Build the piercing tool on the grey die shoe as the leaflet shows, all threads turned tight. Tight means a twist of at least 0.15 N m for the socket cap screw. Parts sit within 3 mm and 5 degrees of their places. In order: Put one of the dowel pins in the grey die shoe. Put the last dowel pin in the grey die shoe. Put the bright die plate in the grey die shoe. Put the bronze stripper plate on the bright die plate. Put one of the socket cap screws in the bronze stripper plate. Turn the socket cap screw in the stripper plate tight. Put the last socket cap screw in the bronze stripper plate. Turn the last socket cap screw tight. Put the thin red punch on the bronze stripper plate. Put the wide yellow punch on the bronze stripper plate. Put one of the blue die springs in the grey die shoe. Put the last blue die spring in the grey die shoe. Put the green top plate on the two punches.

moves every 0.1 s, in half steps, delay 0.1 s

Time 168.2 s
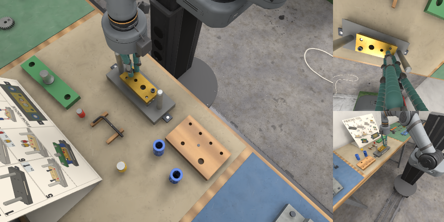C567 R482652347500600500403500475012e533575375

R500500500500554500500
R500500500500586500500
R500500500500600500500
R500500500500602500500
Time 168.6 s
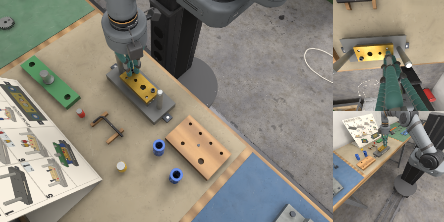C567 R482652347500600500405500530011e533576375

R500500500502602499500e497512499
R500500500502602499500
R500500500500602500500
R500500500500602500500e499514504
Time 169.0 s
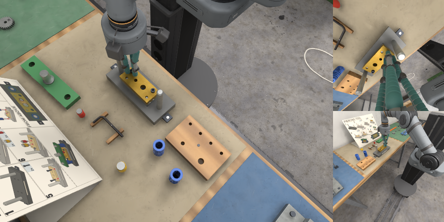C567 R482652347500600500453500588011e533578375

R500500500500602500500
R500500500500602500500
R500500500500602500500
R500500500502602499500
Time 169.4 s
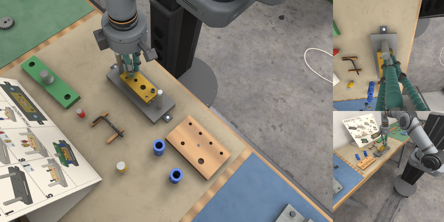C567 R482652347500600500527500596011e533580376

R500500500502602499500e495516497
R500500500503602501500
R500500500501602502500
R500500500500602500500
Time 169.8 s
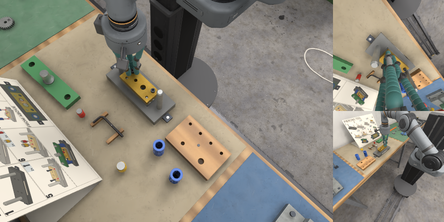C567 R482652347500600500587500550011e532583376

R500500500500602500500e494518500
R500500500500602500500
R500500500500604500500
R500500500502598499500
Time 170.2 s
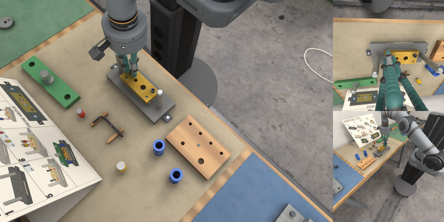C567 R482652347500600499597500475012e532586377

R500500500502562499500
hold
hold
hold
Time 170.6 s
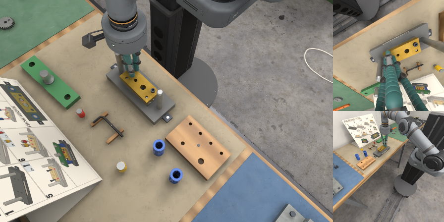C567 R482652347500600500587500450012e531587376

R500500500500538500500e498512501
R500500500500568500500
R500500500500552500500
hold
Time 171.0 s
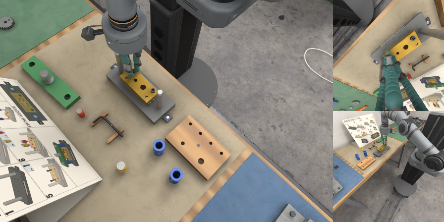C567 R482652347500600500567500426012e531589376

hold
hold
R500500500500538500500
R500500500500568500500
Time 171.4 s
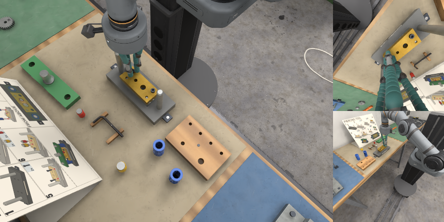C567 R482652347500600500558500418012e531590376

R500500500500550500500
R500500500500520500500
hold
hold
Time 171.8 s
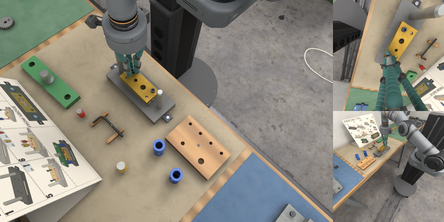C567 R482652347500600500538500407011e531591376

R500500500500500500510
R500500500500500500508
hold
hold
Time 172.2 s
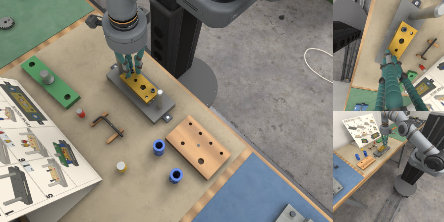C567 R482652347500600500538500407020e531591376

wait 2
R499500498500494500500
R500498500500482500500
R500498500500446500500
R500498500500410500496e502488499
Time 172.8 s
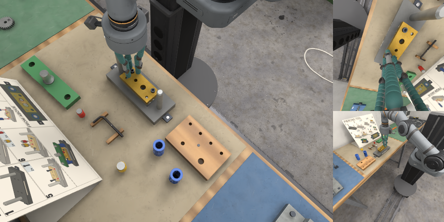C567 R482651347500600500548500412020e531589376

R500500500500392500500
R498502501500398500481
R498500501500440500500
R500500500500486500500
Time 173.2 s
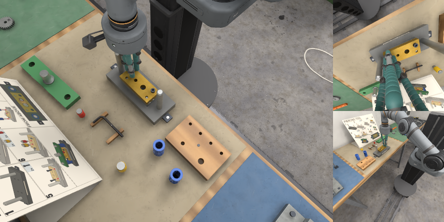C567 R482652347500600500594500466013e531587376

R500500500500510500500
R500500500500524500500
R500500500500558500500
R500500500500588500500
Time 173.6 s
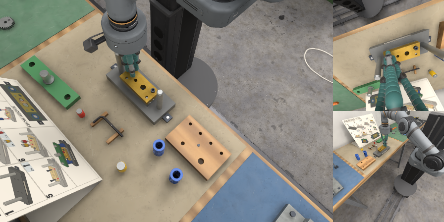C567 R482652347500600500590500456012e531587376

R500500500500578500500e496520501
R500500500500554500500
R500500500500528500500
R500500500500510500500
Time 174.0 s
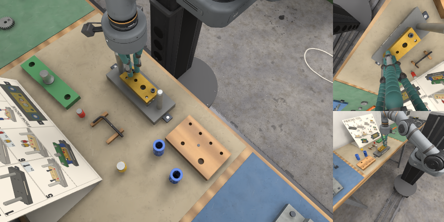C567 R482652347500600500558500418012e531590376

hold
hold
R500500500500542500500
R500500500500578500500
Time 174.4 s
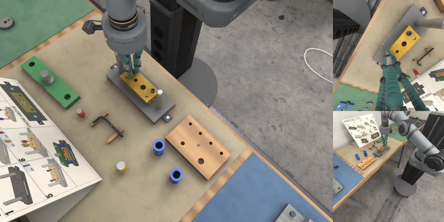C567 R482652347500600500553500415012e531591376

R500500500500560500500
hold
hold
hold
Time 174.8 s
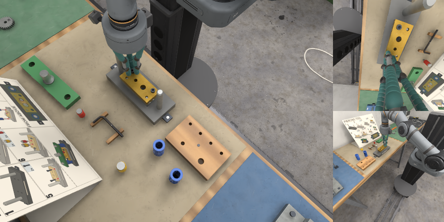C567 R482652347500600500521500402012e531592376

R499502498500512500500
R499502498500522500500
R499502498500516500500
R499502498500506500500
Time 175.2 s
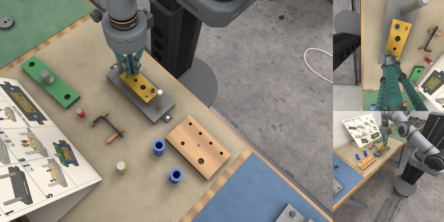C567 R482652347500600500512500401012e530593376

hold
hold
R500502500500512500500
R500502500500522500500
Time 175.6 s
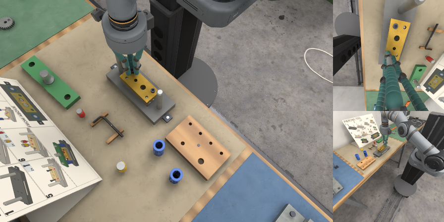C567 R482652347500600500510500401011e530593376

R500502500500516500500
R500502500500506500500
hold
hold
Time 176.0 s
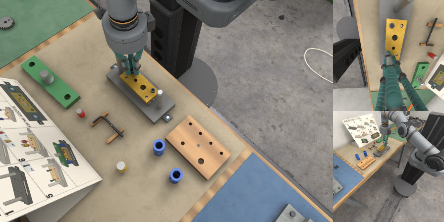C567 R482652347500600500501500400011e530593376

R500502500500512500500e495512497
R500502500502522499500e491528490
R500502500500518500500
hold
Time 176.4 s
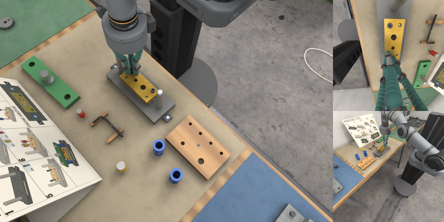C567 R482652347500600500492500400012e529597375

hold
R500500500500502500510
R500498500500500500508
hold
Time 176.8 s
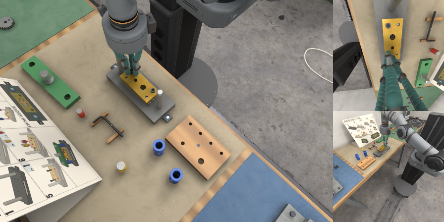C567 R482652347500600500490500401013e530597376

hold
hold
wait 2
R499486496
R499474492500496500500
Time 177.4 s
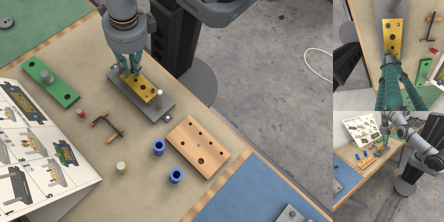C567 R482651347500600500490500400020e529596375

R499474473502484499500
R499478452500474500500
R492484431500460500500
R484490421500448500504
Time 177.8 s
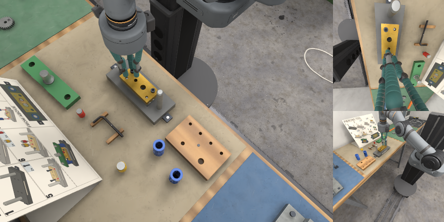C567 R481646339500600500505500400020e528591366

R472494423500442500500
R462496430498438501507
R451498440496438501500
R443500449496438501504
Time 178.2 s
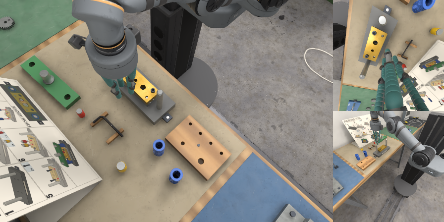C567 R475644323500600501547501412027e519587353

R434504459498436501500
R427504470498436501503
R422508482496442501500
R422510492496448501500
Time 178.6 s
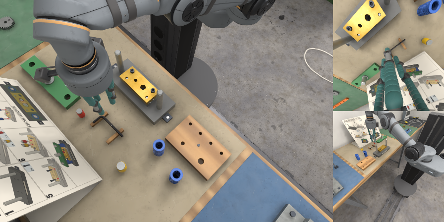C567 R460645315500600502582501443033e504586347

R430512500496456501500
R442516504496468501500
R463522504498480501500
R482524502498488501500
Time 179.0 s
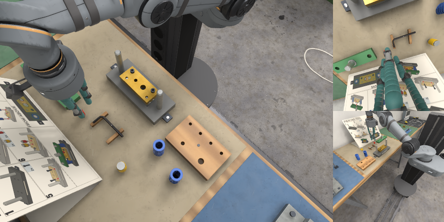C567 R447648316500600501595500469033e493588348

R491516499
hold
R500500500
hold
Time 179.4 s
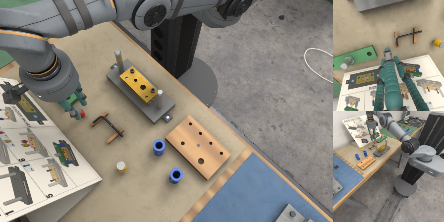C567 R445651315500600500596500473033e492590348

R502502499
R502516499
R503528501
R501532502
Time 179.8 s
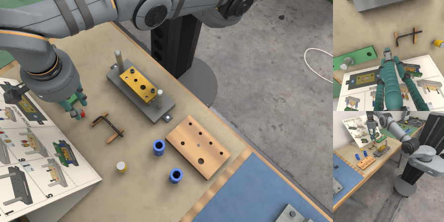C567 R446653316500600500596500473033e493591348

R501526502
R500520500
R502512499
R500506500
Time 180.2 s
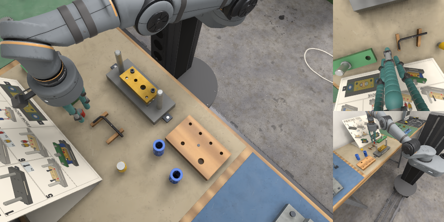C567 R446658316500600500596500473033e494594348

hold
hold
R500500500500500500467
hold
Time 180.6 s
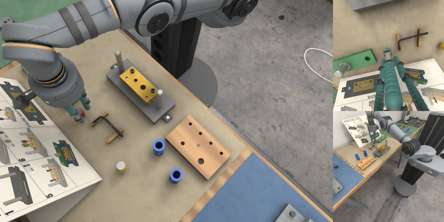C567 R446659316500600500596500473033e494594348

hold
hold
hold
hold
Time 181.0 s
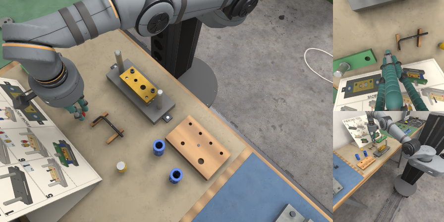C567 R446659316500600500596500473018e494594348

hold
hold
hold
hold
R503480501
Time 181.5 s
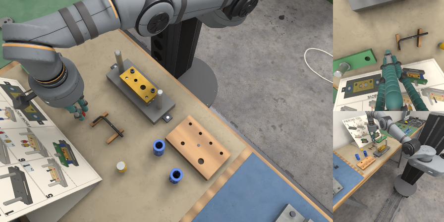C567 R446659316500600500596500473017e494594348

R508460504e505482503
R521448514
R540446525
R563448538
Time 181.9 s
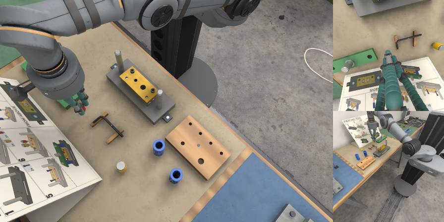C567 R450649319500600499596500473017e499588350

R581454547
R590464555
R592474556
R587486553
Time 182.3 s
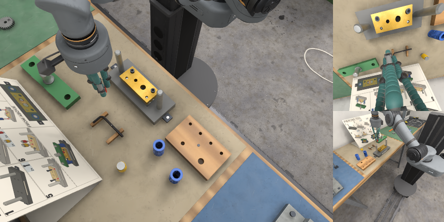C567 R468641330499600499596501473017e518579359

R579494548504502499500
R566502539
R551510534
R530520520501500497500
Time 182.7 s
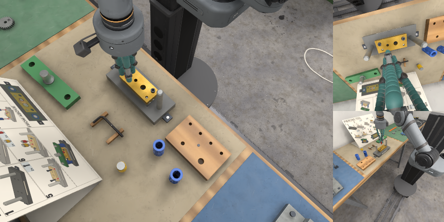C567 R483641339499600500596501472017e533575369

R513522508
R504516501
R502506499
hold
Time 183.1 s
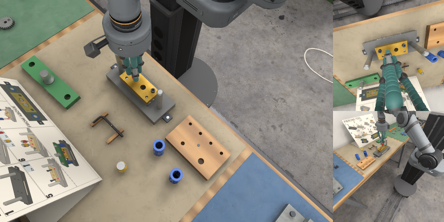C567 R484644340500600500596500472017e534576371

hold
R498500501
R498502501
R500504500
R500506500
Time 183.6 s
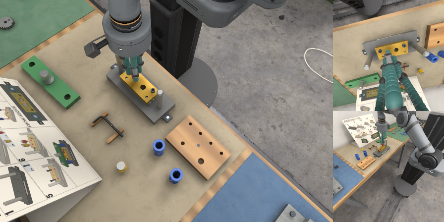C567 R484644340500600500596500472017e534576371

R500508500
R500508500
R500506500
R500504500
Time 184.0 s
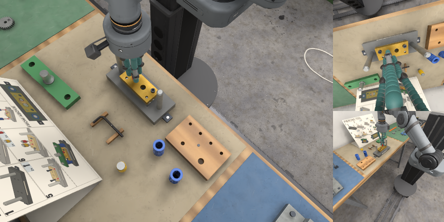C567 R484646340500600500596500472017e534577371

hold
hold
R500506500
R500514500e498512501
R498514501e499516503
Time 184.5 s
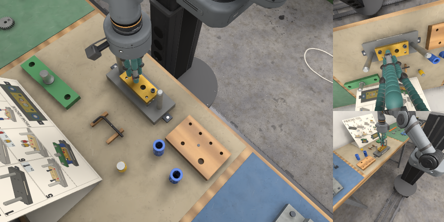C567 R484647340500600500596500472017e534578371

R498508501500500500510
hold
R500502500
hold
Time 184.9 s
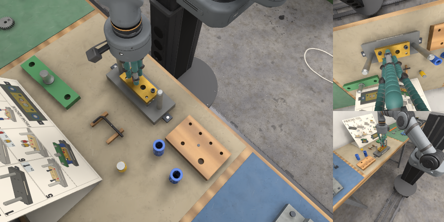C567 R484649340500600500596500472027e534579371

hold
hold
R500486500
R499470498
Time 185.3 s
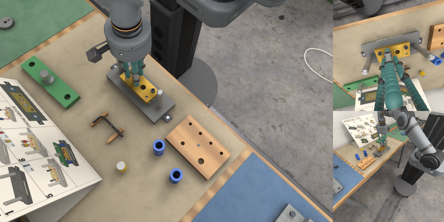C567 R484648340500600500596500472027e534579371

R494462494499498503500
R485462486494494508503
R470468474490488516500
R458472463489484523508
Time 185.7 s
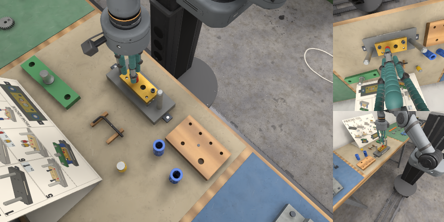C567 R481640337494600496597505477027e534575371

R455480458485482526500
R455486458485480526511
R455492460488482527500
R455498460488484527500
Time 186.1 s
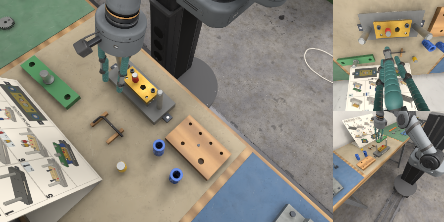C567 R472636329479597486597520488039e535577371

R463508466490488520500
R473514477494492515500
R486512490
hold
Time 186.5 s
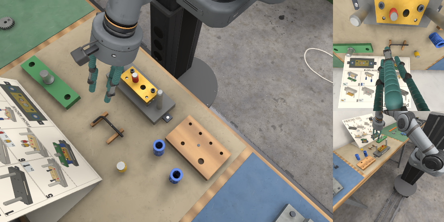C567 R465638322468592479595532494039e536581371

R500500500
hold
hold
B508500500
B522500500
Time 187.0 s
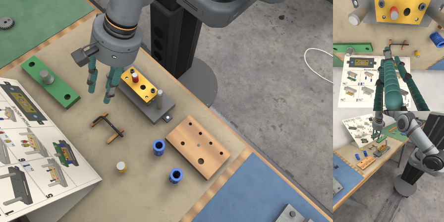C567 R465638322467592478595532494039e537581371

B538500500
B549499500
B556499500
B556500500
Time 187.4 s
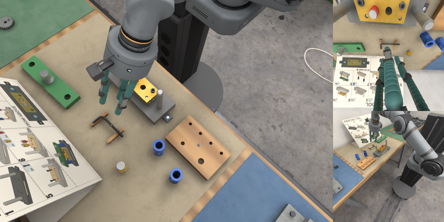C567 R477638310467592478595532494039e551581357

B552499500
B543499500
B530500500
B514500500
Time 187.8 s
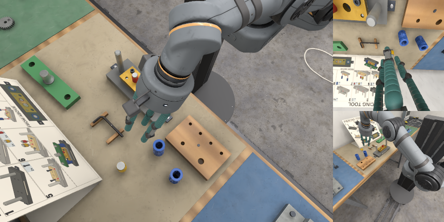C567 R492639294467592479594532494039e564581343

hold
hold
hold
hold
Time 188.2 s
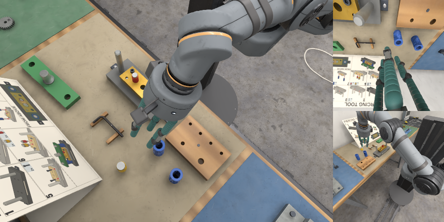C567 R493638294467592478594532494039e564581342

R501500497
hold
hold
hold
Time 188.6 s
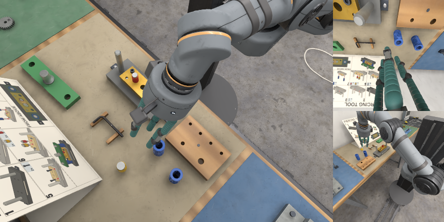C567 R493638293467592478594532494039e564581342

R489502493494506496500
R478506484488514489500
R467514477479524480500
R463520472472534473500
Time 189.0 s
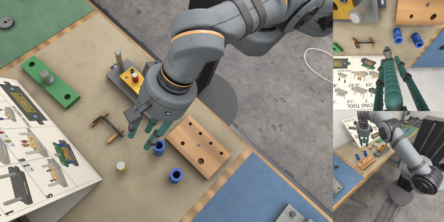C567 R490639291471592475595526485039e558583340

R463522472468538468500
R465522471468538466503
R465524471472538465503
R465526471474536466500
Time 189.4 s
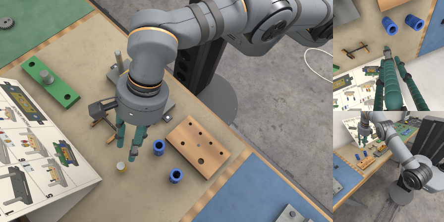C567 R482644285484591461590497456041e544589337

R472526473481526475500
R483524480489516485500
R492514488494508494500
hold
